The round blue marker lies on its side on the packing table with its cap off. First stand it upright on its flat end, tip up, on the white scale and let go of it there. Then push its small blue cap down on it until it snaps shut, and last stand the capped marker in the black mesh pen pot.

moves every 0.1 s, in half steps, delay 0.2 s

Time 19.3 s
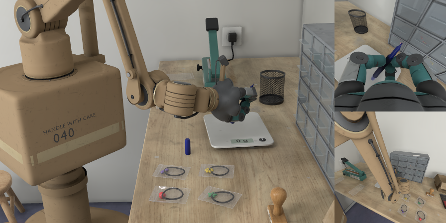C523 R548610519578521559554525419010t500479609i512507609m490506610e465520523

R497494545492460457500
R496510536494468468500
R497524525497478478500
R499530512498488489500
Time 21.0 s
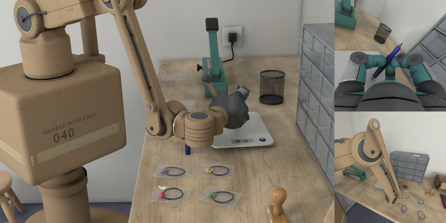C523 R547618530558501581581497442010t500479609i512507609m490506610e473539521

hold
R499502502i499499498m502498497
R497504500t500501499i500500499m501499499
R500504500t500499500m499500500
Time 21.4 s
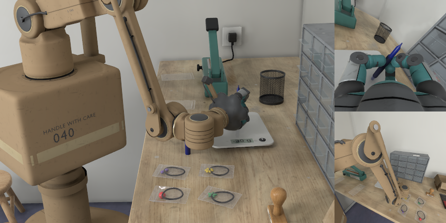C523 R547618530558501581581497442010t500479609i512507609m490506610e473539521

R500504500i501501498
R500504500t500499500i502501498m499501500
R500504500t500499500m499501501
Rt500497500i504502500m497502502
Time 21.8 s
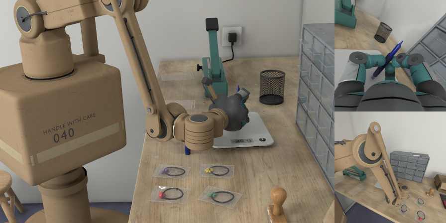C523 R547619530558501581581497442012t500478609i513508608m489506610e473540520

R500502500t500493500i507504501m492505499
Rt500494500i507504502m489506499
Rt500497500i506504502
Rt500500501m493504500
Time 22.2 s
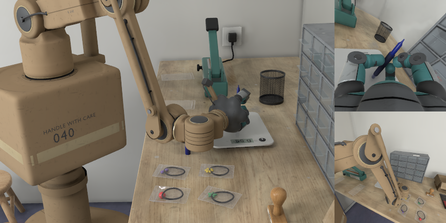C523 R547620530558501581581497442021t500474609i517510608m486508610e473541520

Rt500502500
hold
Ri501501500
hold
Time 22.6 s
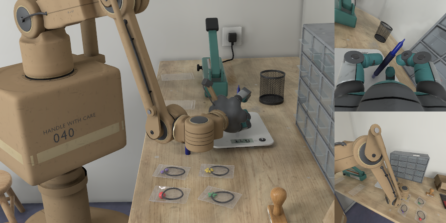C523 R547620530558501581581497442031t500473610i522513609m478513610e473541520

hold
hold
R498498499
R493492492
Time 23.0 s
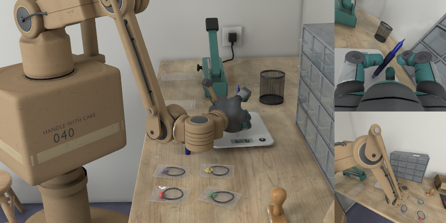C523 R547620530558501581581497442032t500473609i523513609m477513610e473541520

R488486486
R479480477496500502500
R472478470491500506500
R464482468482500514500
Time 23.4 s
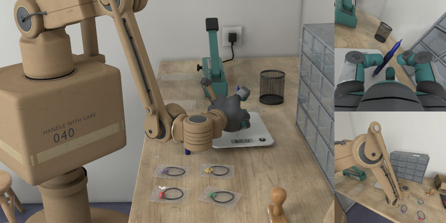C523 R545618528558502581581497442032t500473609i523513609m477513610e471538519

R460490470471502523500
R456496473459502532500
R452500475452502539500
R451502476449502542500
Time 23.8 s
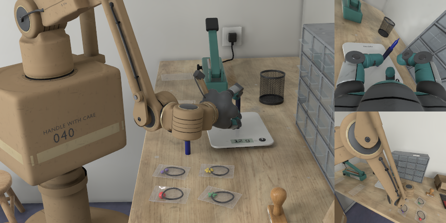C523 R538615521557523579581497442032t500473609i523513609m477513610e464523519

R452502475448502541500
R452504475447502543500
R451504476447502543500
R451504476447502543500
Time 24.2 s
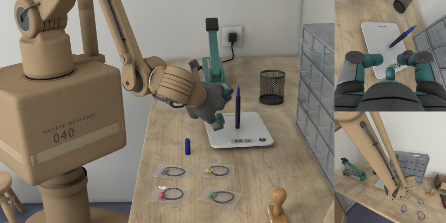C523 R527616515545566561581499441032t500473609i523513609m477513610e456504527

R452504475447502543500
R453504476448502541500
R457508478449504539500
R464520481458502531500
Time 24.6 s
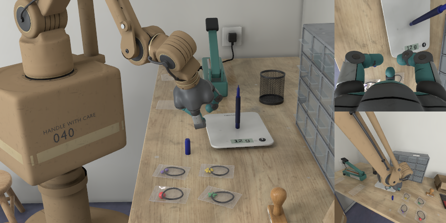C523 R516617509521594528580500441032t500473609i523513609m477513610e452493538

R475532487471502523500
R489538495485502514500
R497536500494500505500
R500520503
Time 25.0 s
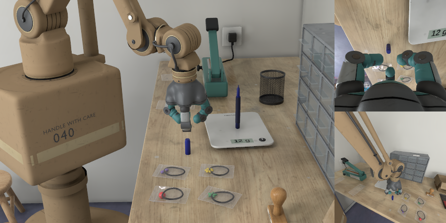C523 R509622505501600502579500439032t500473609i523513609m477513610e456495541

hold
R500500500
hold
R500502500
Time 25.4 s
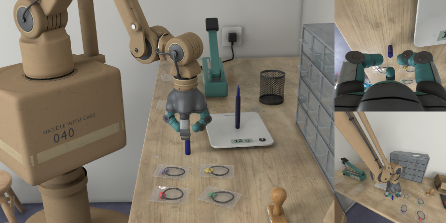C523 R509626505500600500579500439032t500473609i523513609m477513610e458496540

R500508500
R502516501
R502526501
R500532500
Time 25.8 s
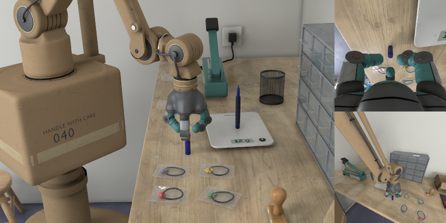C523 R509628505500600500579500439032t500473609i523513609m477513610e459498539

R500532500
R499528502
R499522502
R500514500
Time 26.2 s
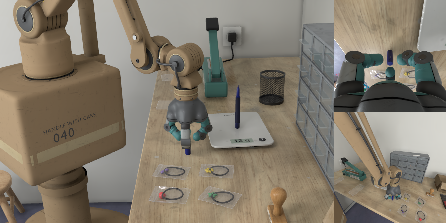C523 R509634505500600500579500439032t500473609i523513609m477513610e463503537

hold
R500502500
hold
hold
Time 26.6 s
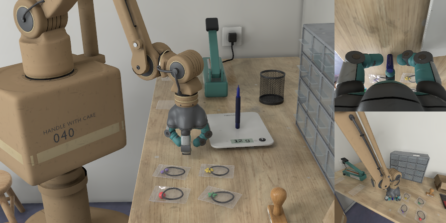C523 R509637505500600500579500439032t500473609i523513609m477513610e464504536

Rt500501500i499499500m502499500
Rt500505500i496498500m504497500
hold
Rt500505500i496498500m505497501
Rt500505500i495497502m506497502
Rt500505500i495497503m506497502
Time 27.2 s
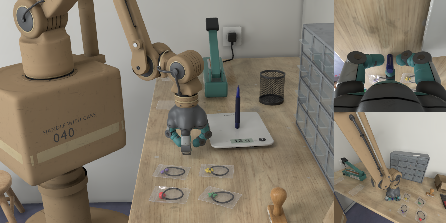C523 R509637505500600500579500439025t500477609i520512609m480511610e464504536

Rt500505500i494497502m506497500
Rt500505500i495497500m505497499
Rt500505500i495497499
Rt500501500i499500500m500500501
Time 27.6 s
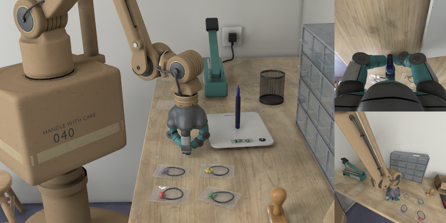C523 R509637505500600500579500439014t500483610i515509612m486508612e464504536

Rt500505494i492495492m508495492
Rt500510488i485491482m515491482
Rt500514484i481489474m519489474
Rt500512488i482489477m518490477
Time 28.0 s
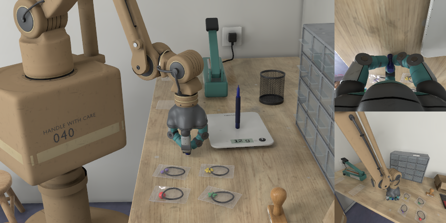C523 R509637505500600500579500439009t500485609i514508612m487507612e464504536

R498494499t500511490
R498474499
R499454502
R499444502
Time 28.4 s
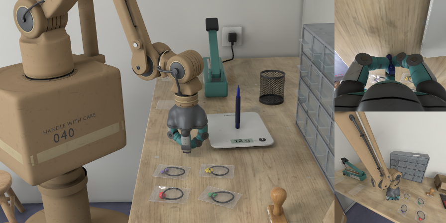C523 R509636505500600500579500439007t500486607i513507611m488507610e462503537

R500446500
R500466500
hold
hold
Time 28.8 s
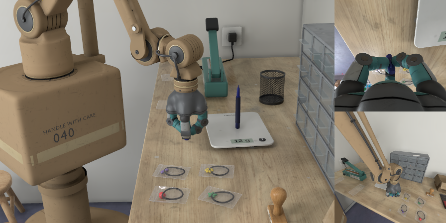C523 R509625505500600500579500439007t500487607i513507611m488507610e457495541

hold
R513482509498496499500
R529462521498492496500
R547442534498488493500t500510491m518490477
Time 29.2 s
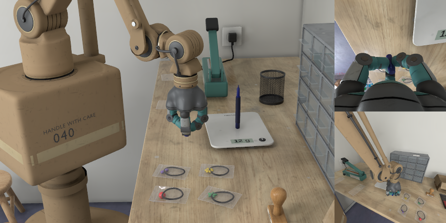C523 R509624505500600500580500440007t500487607i513507611m488507610e457494542

R561430542496484492500
R569426548496482492500
R571428552494480491500
R575434553495480489500
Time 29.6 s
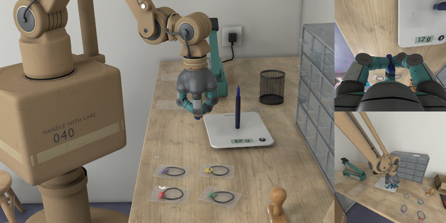C523 R520611513505600498585495448007t500486607i513507611m488507610e453488551

R577442554495480489500
R575454553495480489500
R567468547495482489500
R551490535496486492500
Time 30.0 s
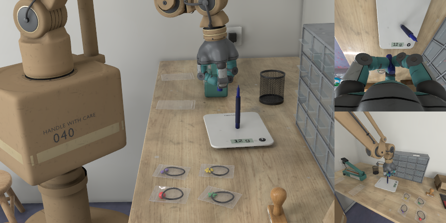C523 R536598525512599496591487461007t500486607i513507611m488507611e451484559

R533510522498490496500
R515518511500494497500
R503518502
R499510502t500509492i481490476m518490476
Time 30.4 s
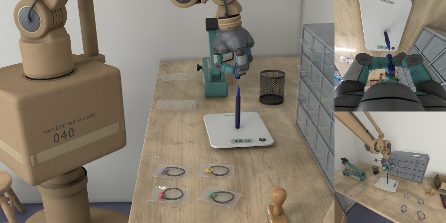C523 R546597532516599495594483470007t500486607i513507611m488507610e455486561

R500504500
hold
hold
R497502500
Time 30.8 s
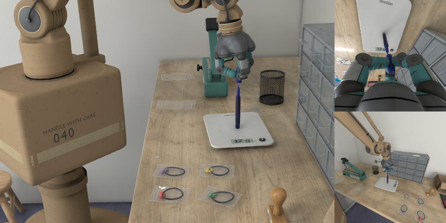C523 R546599532517598495594482471007t500486607i513507611m488507610e456487561

R497504500
R498508499502500501500
R498512499
R498516499
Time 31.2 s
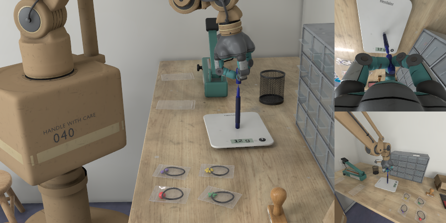C523 R546600532517598495594483471007t500486607i513507611m488507610e456487560

R498516499
R500518500
R500520500
R499522502
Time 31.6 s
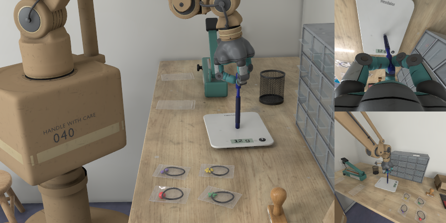C523 R546604532517598496594483471007t500486607i513507611m488507610e458489559

R499524502
R500522500t500509493i481490476m518491475
R500518500
R498514499
